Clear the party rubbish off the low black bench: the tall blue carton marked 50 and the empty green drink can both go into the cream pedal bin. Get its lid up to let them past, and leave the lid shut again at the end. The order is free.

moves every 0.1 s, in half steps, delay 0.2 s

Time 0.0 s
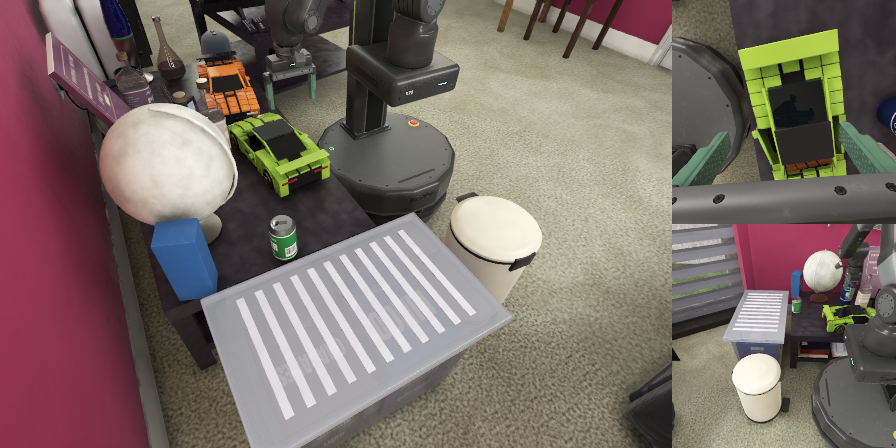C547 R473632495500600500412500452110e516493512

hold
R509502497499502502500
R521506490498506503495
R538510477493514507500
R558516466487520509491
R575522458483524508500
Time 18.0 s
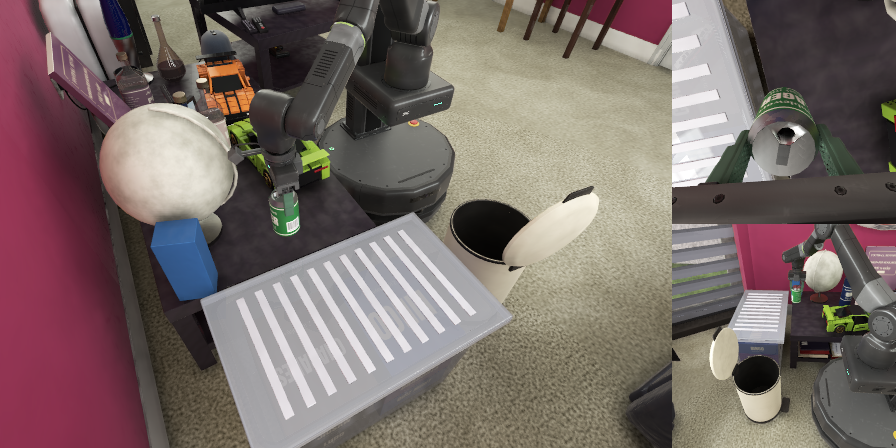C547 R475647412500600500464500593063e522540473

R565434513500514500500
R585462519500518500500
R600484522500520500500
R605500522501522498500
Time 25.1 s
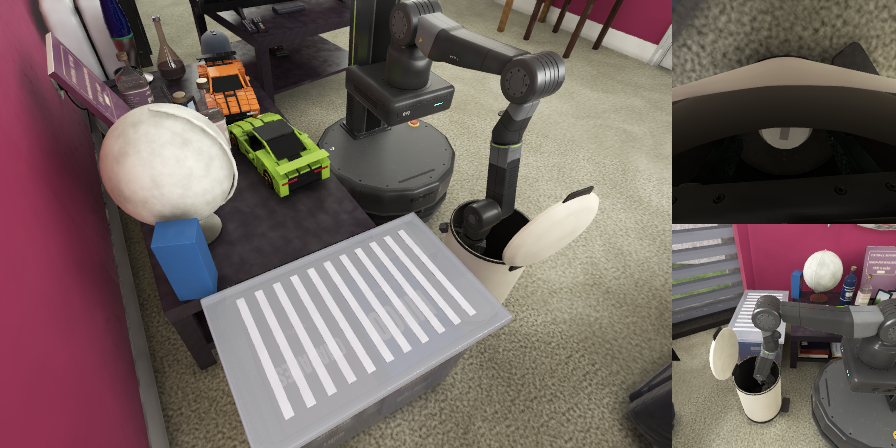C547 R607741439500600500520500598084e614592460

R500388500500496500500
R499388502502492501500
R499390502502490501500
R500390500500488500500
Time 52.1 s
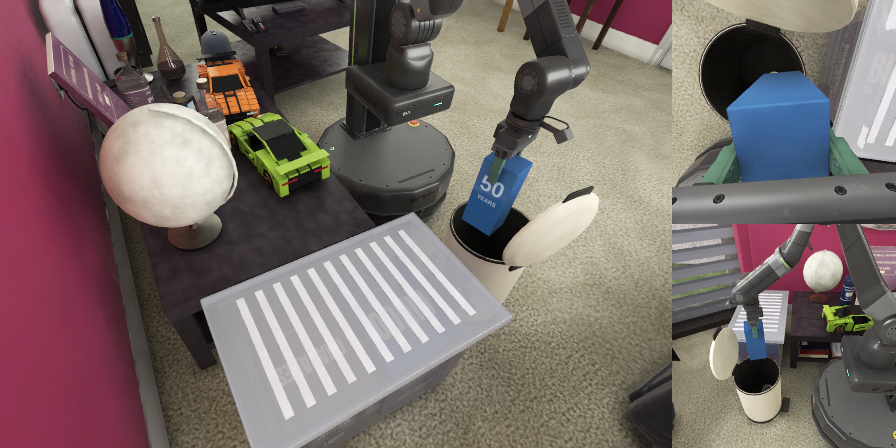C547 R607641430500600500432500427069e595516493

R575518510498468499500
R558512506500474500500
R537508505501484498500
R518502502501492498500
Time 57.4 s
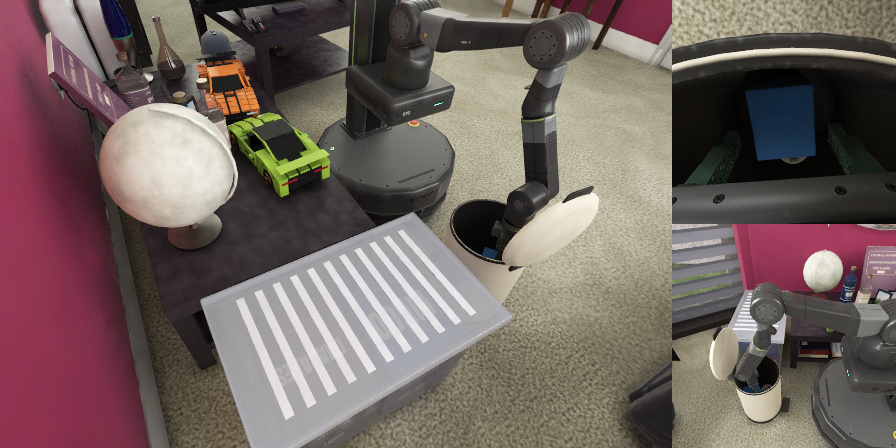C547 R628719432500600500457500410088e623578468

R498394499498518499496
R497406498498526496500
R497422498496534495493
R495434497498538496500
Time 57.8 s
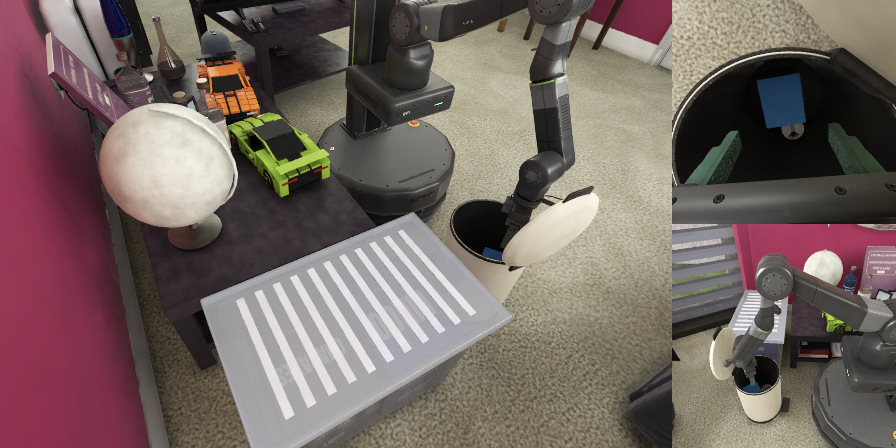C547 R628696432501600498449499414088e619556473

R495440497498538496500
R495442497496536495500
R497442498496536495495
R497442498496538495500
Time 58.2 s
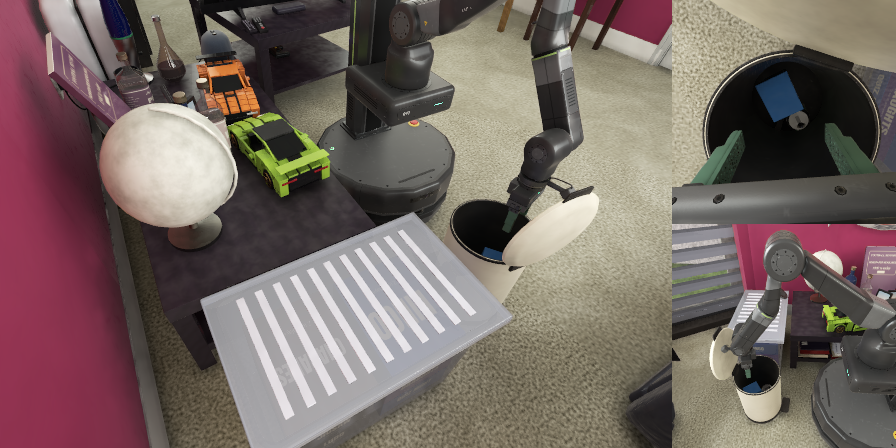C547 R627680431504600495425500434081e613541479

R497442498496538495500
R497442498497536493500
R494442498497536493495
R495442497497536493500
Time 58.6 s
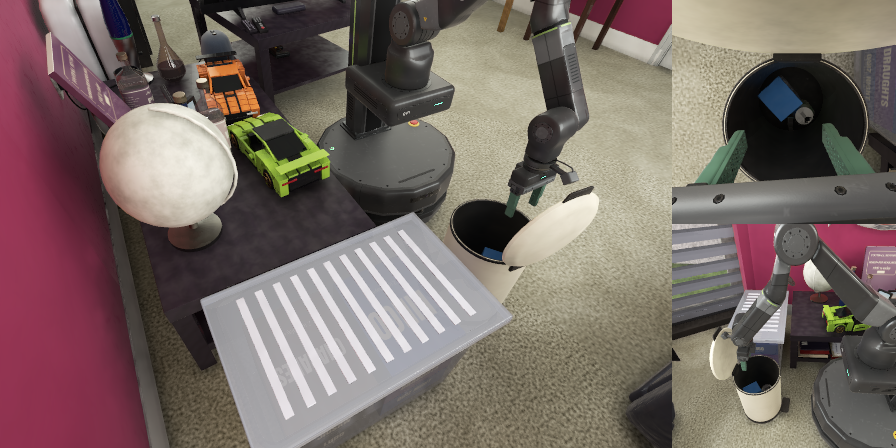C547 R626669431506599491411501455076e610533484

R497442498498536492500
R497442498498536492500
R495442497498538492495
R495442497500538493500
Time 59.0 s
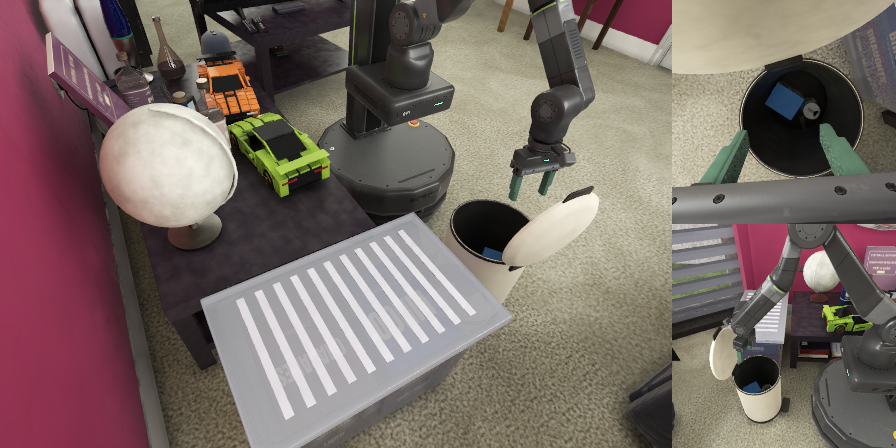C547 R625656430509599487402506481071e605525489

R494442498500536493500
R496442500498536492500
R497440498499536490495
R495440497499536490500
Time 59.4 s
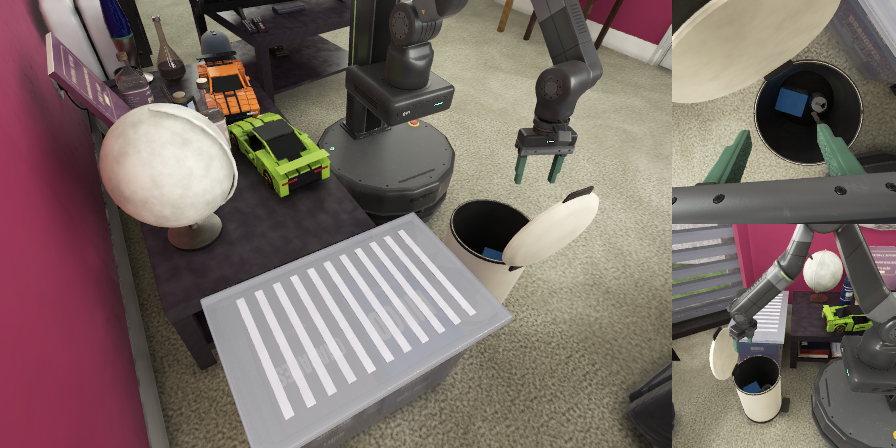C547 R624644429510598484401512510066e601517496

R495442497499536490500
R497442498499536490500
R496444495499536490495
R500450488499536490500
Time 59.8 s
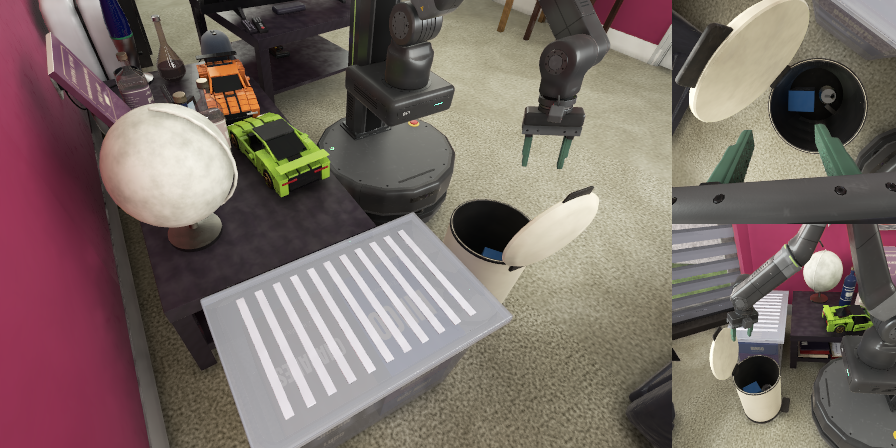C547 R623631429513597480409519536061e595510503

R506456480500536488500
R509466470500536488500
R514476459500536488495
R519488448500534488500
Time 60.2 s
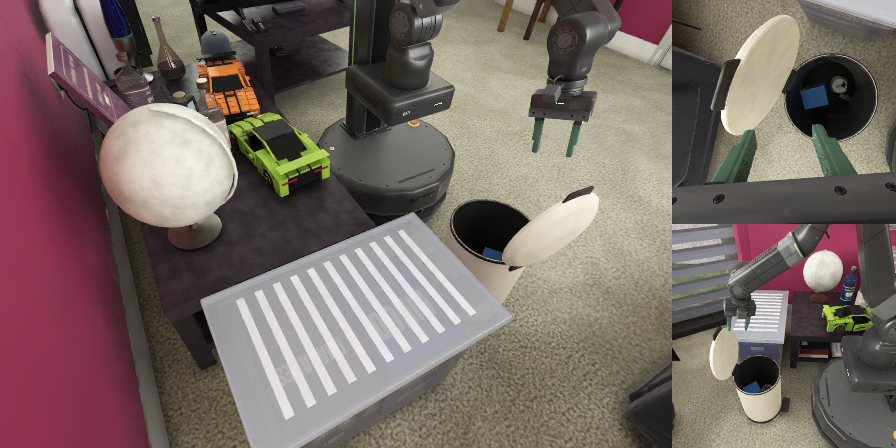C547 R624621425515596477424526560056e592506507

R524494440499534487500
R528498435499534487500
R527504436500532488497
R521520449501526491500
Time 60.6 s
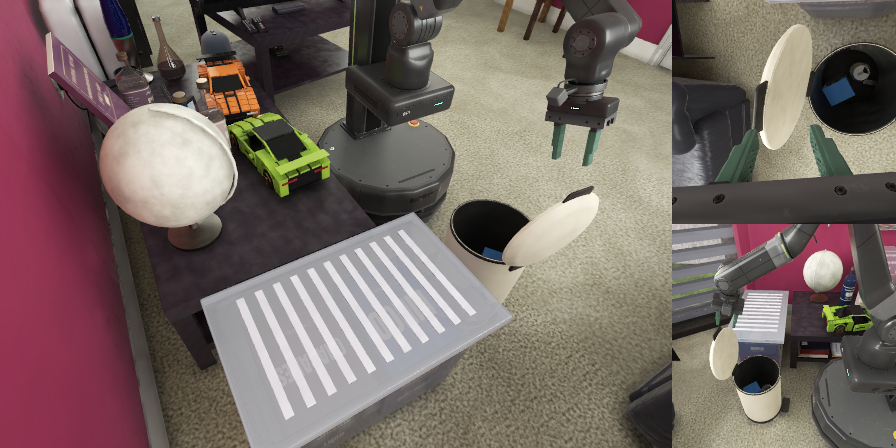C547 R629619413517595473445532577051e594510502

R514534464500520493500
R507548481499512494500
R502554497
R501548503
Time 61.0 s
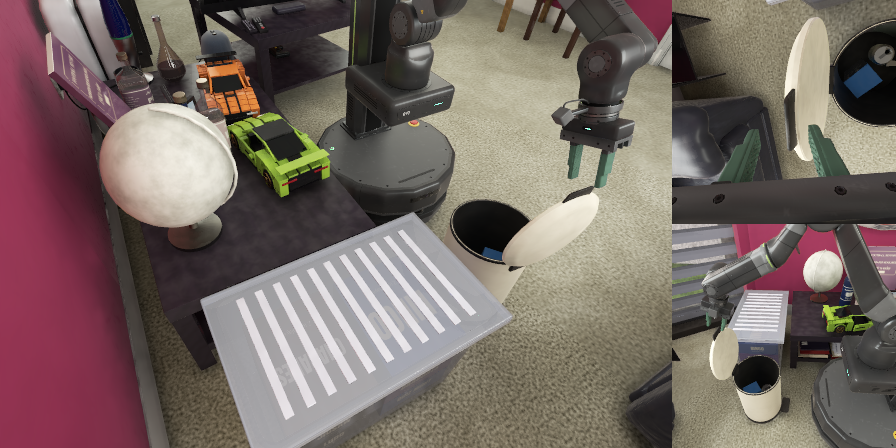C547 R633624403517594470462534586048e598517494

R498538503
R499520502
R499506502
hold
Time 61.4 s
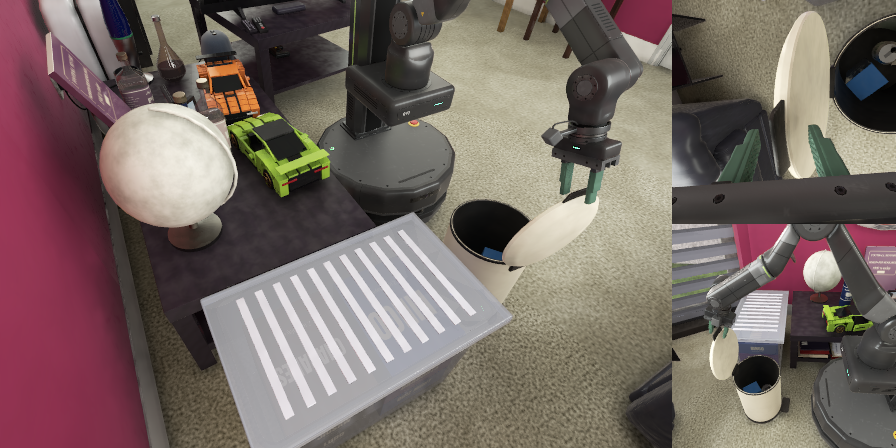C547 R633634403518594470463534586048e600521490

hold
R494498513498500499495
R489498528495500497500
R479498551490498494500
R471500567485498490500
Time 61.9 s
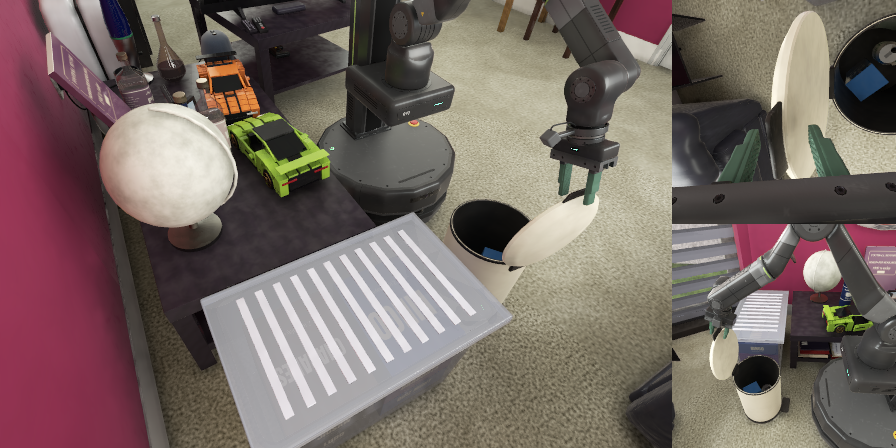C547 R633635404518594470463535586048e600521490

R465506580483498489500
R465514584483498489500
R464524586483498489500
R465532584485498490507
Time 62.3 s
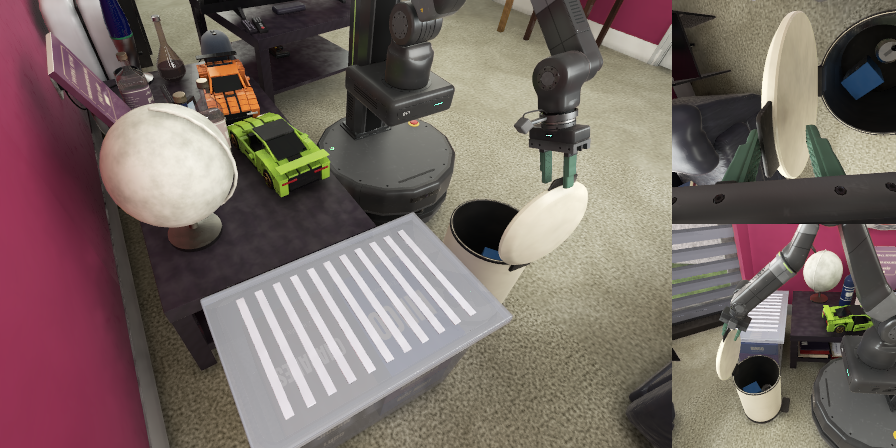C547 R626635419525588459465548581043e595511501

R467540581485498490500
R467546577483498489512
R471558572483498489500
R472564565485498490503
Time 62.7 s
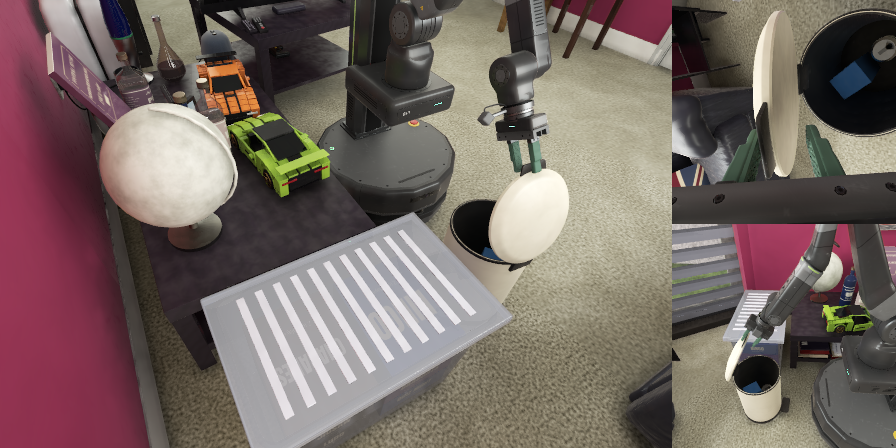C547 R619642435532581450468559574043e595510503

R477572559485496490500
R480578554485496490500
R481582547485496490500
R483580541485498490500
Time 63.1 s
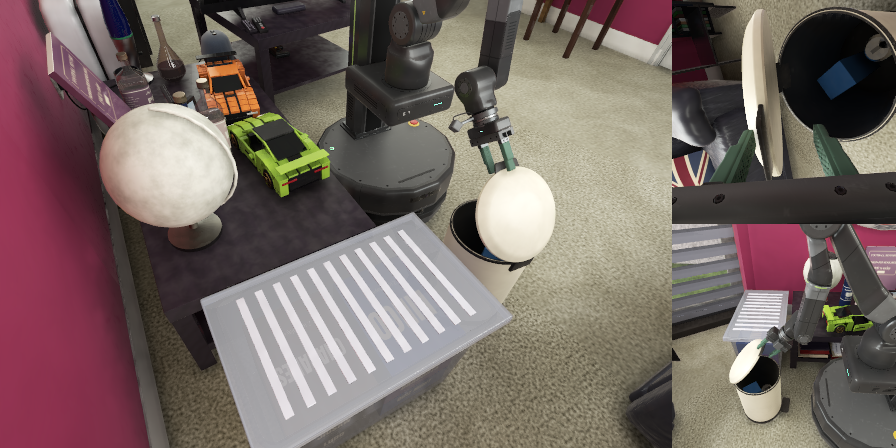C547 R612658451540570441472571565058e609529486

R486574534485498490500
R488566526487498491500
R491558521488498492500
R494552517490498494500
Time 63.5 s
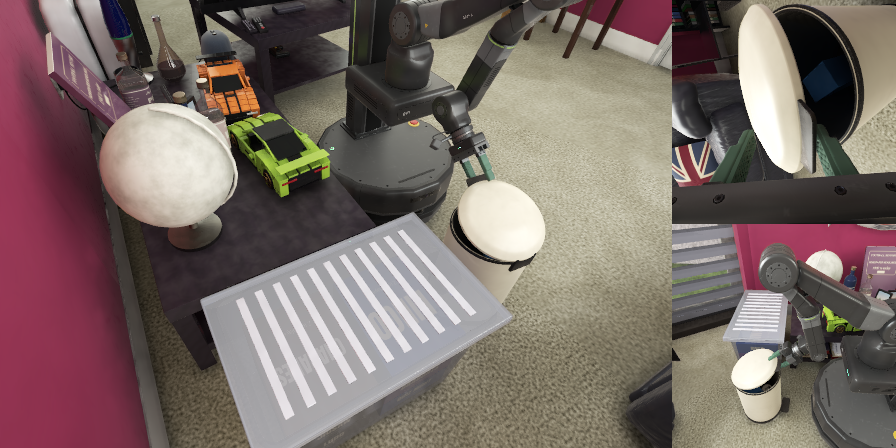C547 R609675460545561435476579556058e621562472

R495544511492498495500
R496532507493498496500
R498520503
R499512502498500499500
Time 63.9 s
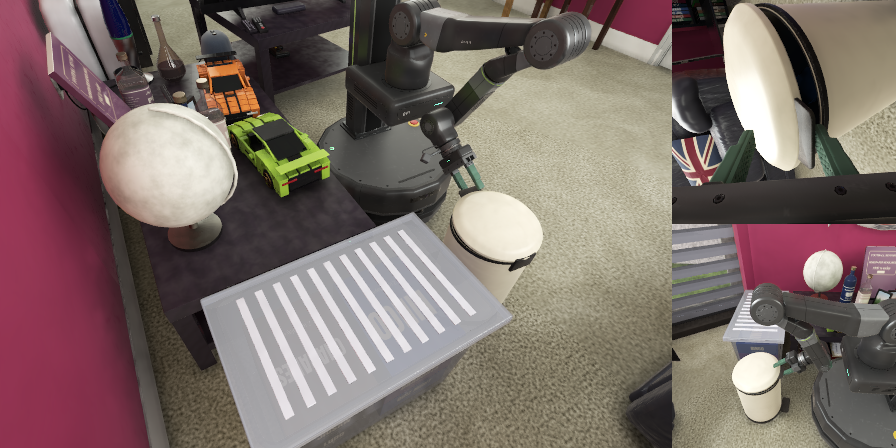C547 R607686463549554431479584550058e623583468

R500508500498500499500
R500506500
R500504500498500499500
R500506500
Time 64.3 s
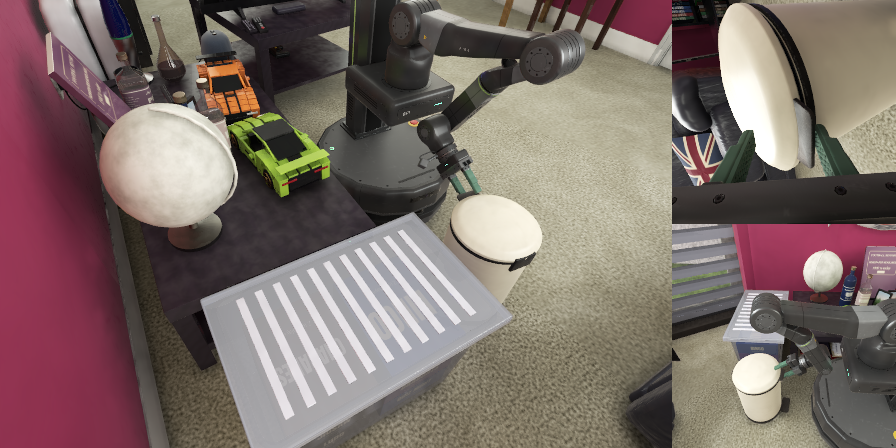C547 R607689463550552431479585549059e624587467

R500506500
R500504500
R500502500
hold
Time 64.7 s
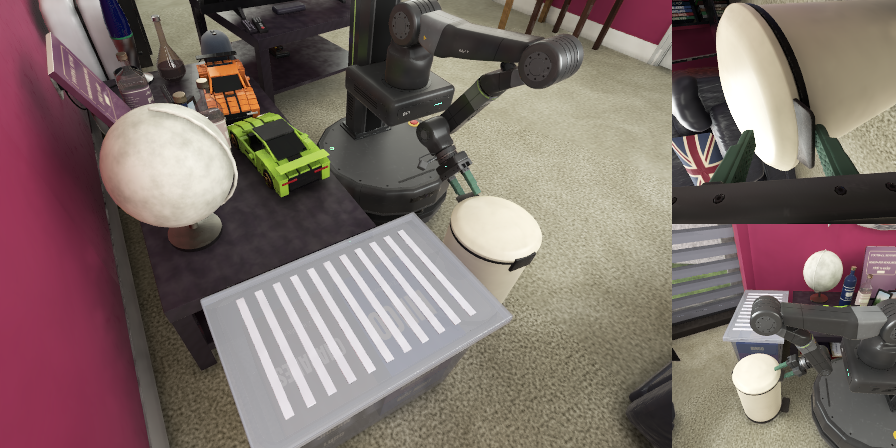C547 R607690463550552430479585549059e624589467

hold
hold
R494500513500500500507
R489500528500498500520
R483498541
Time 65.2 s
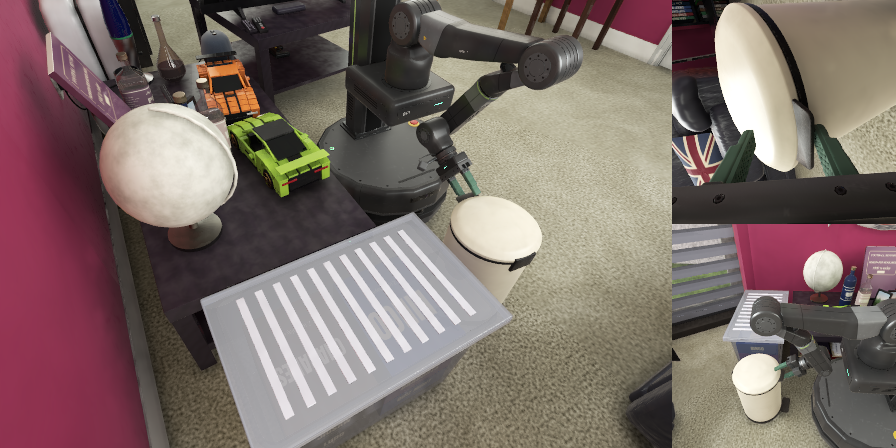C547 R607690463550552430480585549058e624590467

R481492547501496503529
R485472538504496505500
R488452526508498505514
R491436518512498508500
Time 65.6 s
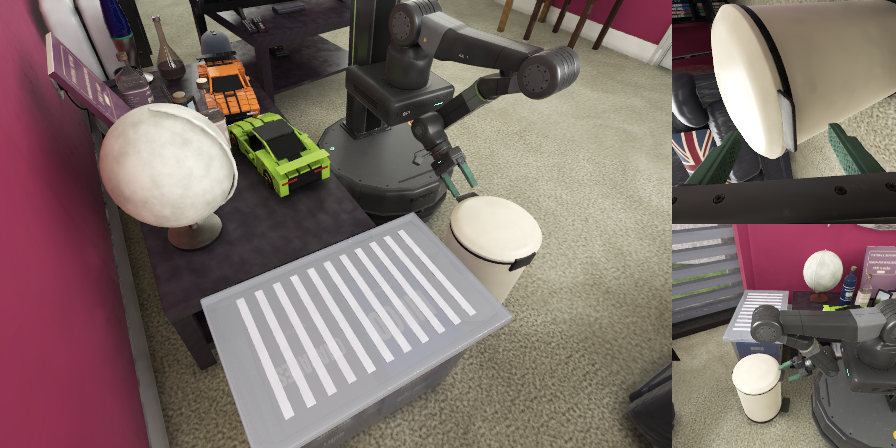C547 R604690471550553432478585549090e627596469

R493432515513498509505
R495444511509500508500
R497464508506500506500
R500482504
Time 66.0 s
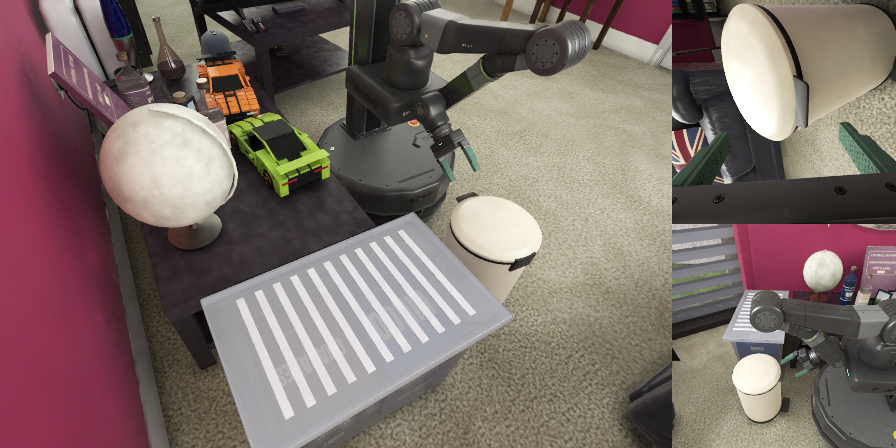C547 R602677476548561437472579555110e626579470

hold
hold
hold
hold
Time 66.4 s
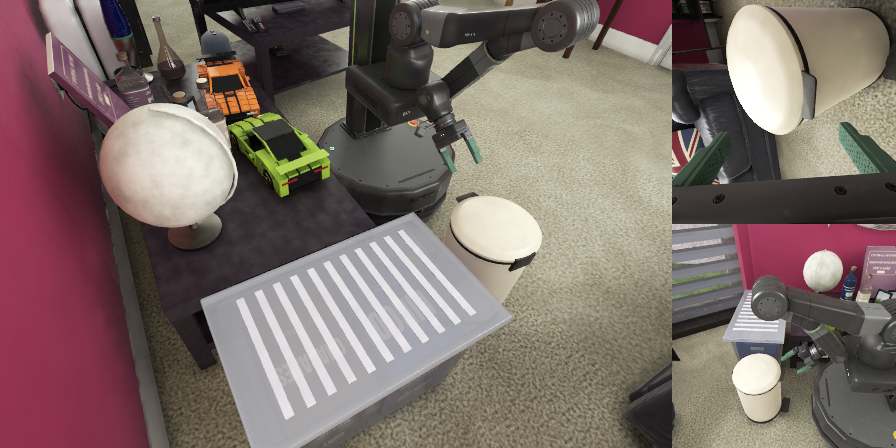C547 R602673477547564439470577557110e626570473

hold
hold
hold
hold
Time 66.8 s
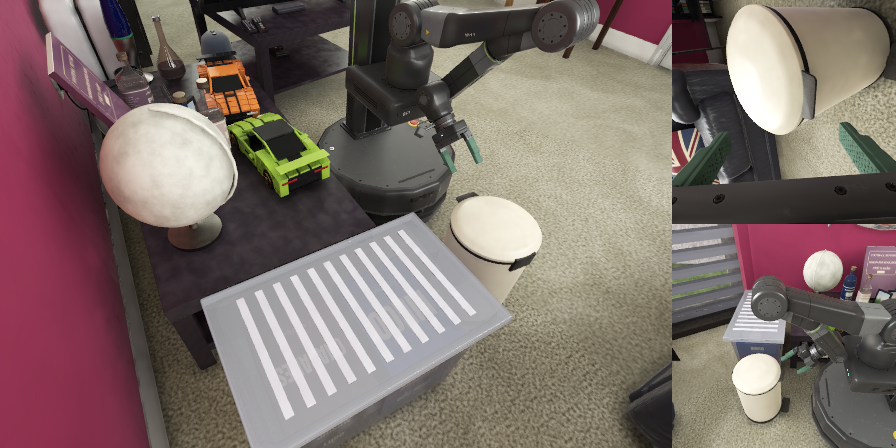C547 R602673477547564439470577557110e626570473

hold
hold
hold
hold
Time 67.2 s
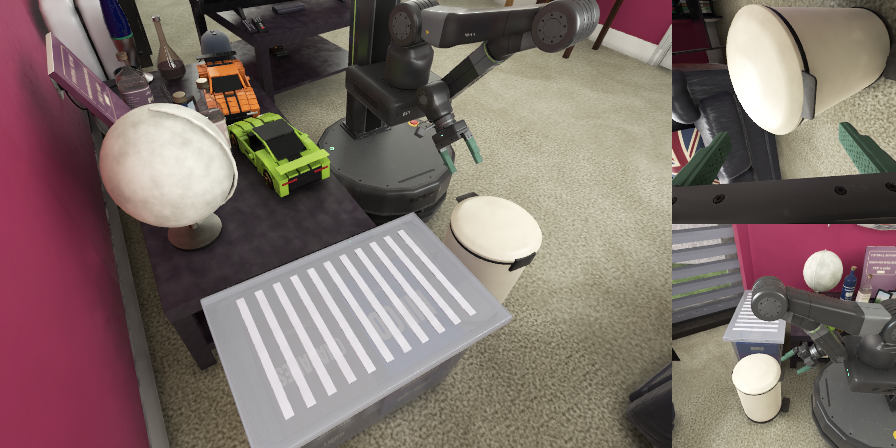C547 R602673477547564439470577557110e626570473

done
